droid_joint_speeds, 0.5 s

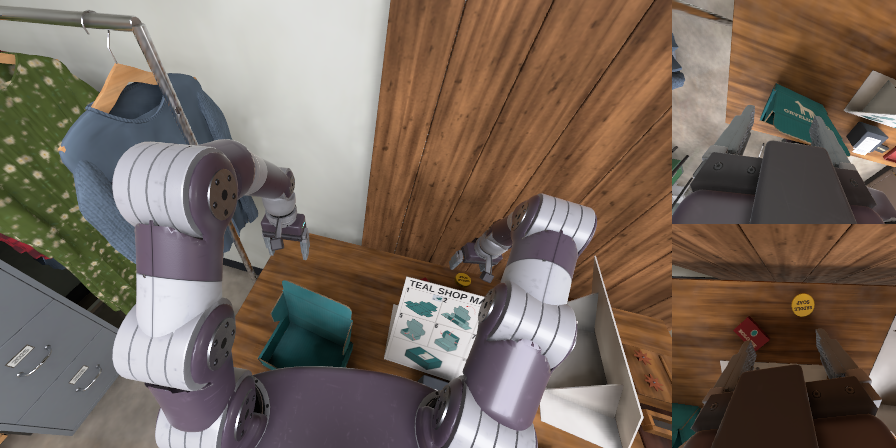R joints 26 57 1 88 13 24 -37, 526 -398 167, 20 0 -98, -2 -100 0, 88. L joints -5 18 10 107 0 48 0, 420 158 341, -5 1 -100, -9 -100 0, 80. Torso joints 829. Base. Camera 22 4 903, 67 5 -74, 7 -100 0

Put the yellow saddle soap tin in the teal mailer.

[0.14, 0.53, -0.06, -0.62, 0.19, 0.07, -0.32, 0.07, 0.00, 0.00, 0.00, 0.00, 0.00, 0.00, 0.00, 0.15, 0.000, 0.000, 0.000, 0.000]
